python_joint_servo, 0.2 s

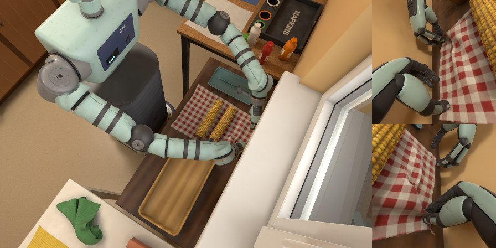R joints 68 13 -32 39 77 -61 -28, 669 -32 16, 12 -4 -99, 48 88 2, 0, tips 12 33 105, 18 41 105, 3 41 106. L joints 70 33 -57 54 99 -54 -25, 666 113 36, 11 5 -99, -50 87 -2, 36, tips 12 -15 104, 19 -64 106, 3 -64 106. Torso joints 207. Base. Camera 603 -333 984, -18 29 -94, 85 52 -1
right.servo_j([1.187, 0.222, -0.564, 0.687, 1.343, -1.069, -0.496])
right.gripper.move(0.000)
right.move_thumb(0.012, 0.033, 0.105)
right.move_index(0.018, 0.041, 0.105)
right.move_middle(0.003, 0.041, 0.106)
left.servo_j([1.221, 0.573, -0.990, 0.936, 1.730, -0.945, -0.435])
left.gripper.move(0.036)
left.move_thumb(0.012, -0.015, 0.104)
left.move_index(0.019, -0.064, 0.106)
left.move_middle(0.003, -0.064, 0.106)
torso.move(0.207)
base.move(0.000, 0.000, 0.000)

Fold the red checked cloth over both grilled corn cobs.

right.servo_j([1.191, 0.212, -0.561, 0.658, 1.346, -1.055, -0.520])
right.move_thumb(0.014, 0.047, 0.101)
right.move_index(0.017, 0.033, 0.102)
right.move_middle(0.004, 0.036, 0.103)
left.servo_j([1.222, 0.563, -0.987, 0.916, 1.732, -0.941, -0.451])
left.move_index(0.018, -0.063, 0.106)
left.move_middle(0.003, -0.063, 0.106)
